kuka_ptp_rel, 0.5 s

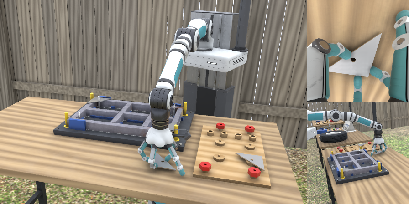R joints -18 84 32 0 63 42, 760 234 -12, 0 0 -100, 92 -40 0, 51, tips 0 -34 135, 102 -33 138, 20 27 134, -20 27 134, -102 -33 138. Torso joints 796. Base. Camera 1562 786 597, -76 -55 -35, -59 80 2

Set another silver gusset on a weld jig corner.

PTP_REL {A1 -0.36, A2 -5.30, A3 5.74, A4 -0.01, A5 -0.45, A6 0.37}
GRIP(36.6)
SET_index({index_x -7.0, index_y 2.4, index_z 3.4})
SET_little({little_x 1.0, little_y 0.4, little_z -0.3})
